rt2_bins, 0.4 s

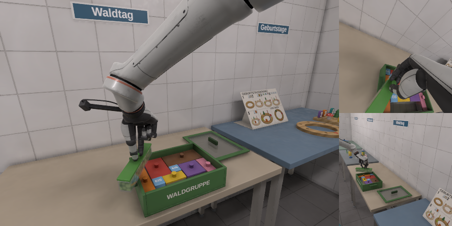R 636 267 1040, 0 1 -100, 96 -29 0, 10, tips 22 51 177, 34 81 178, 9 83 178, -15 61 79, -31 59 72. Base. Camera 108 294 1329, 92 -27 -27, -29 -96 -3

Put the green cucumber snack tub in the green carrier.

0 116 91 129 128 129 72 255 128 128 128 128 128 128 128 128 128 128 128 128 128 128 128 128 128 128
